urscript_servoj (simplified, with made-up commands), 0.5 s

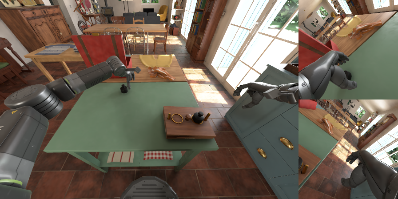R joints 4 72 22 116 66 -70 19, 459 -446 184, 21 1 -98, 98 1 21, 57, tips 15 11 124, 24 82 125, 7 82 125, -10 40 66, -21 39 60. L joints 91 27 -84 71 58 -58 43, 688 123 120, 10 -2 -100, -98 15 -10, 77, tips 15 -1 124, 21 -93 126, 4 -92 125, -12 -92 122, -28 -94 108. Torso joints 238. Base. Head 0 40. Camera 123 -2 528, 70 0 -71, 0 -100 0
right: servoj([0.0769, 1.2599, 0.3890, 2.0214, 1.1581, -1.2191, 0.3310])
right: rq_move(105)
right: set_thumb([0.015, 0.011, 0.124])
right: set_index([0.024, 0.082, 0.125])
right: set_middle([0.007, 0.082, 0.125])
right: set_ring([-0.010, 0.040, 0.066])
right: set_little([-0.021, 0.039, 0.060])
left: servoj([1.5861, 0.4727, -1.4716, 1.2476, 1.0117, -1.0174, 0.7440])
left: rq_move(51)
left: set_thumb([0.015, -0.001, 0.124])
left: set_index([0.021, -0.093, 0.126])
left: set_middle([0.004, -0.092, 0.125])
left: set_ring([-0.012, -0.092, 0.122])
left: set_little([-0.028, -0.094, 0.108])
set_torso([0.238])
set_base([0.000, 0.000, 0.0000])
set_head([-0.0015, 0.6994])

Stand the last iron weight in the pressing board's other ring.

right: servoj([0.0753, 1.2583, 0.3926, 2.0210, 1.1590, -1.2206, 0.3289])
right: rq_move(104)
right: set_middle([0.007, 0.083, 0.125])
right: set_little([-0.022, 0.039, 0.059])
left: servoj([1.5292, 0.4663, -1.4439, 0.9622, 1.1182, -0.8651, 0.4753])
left: rq_move(52)
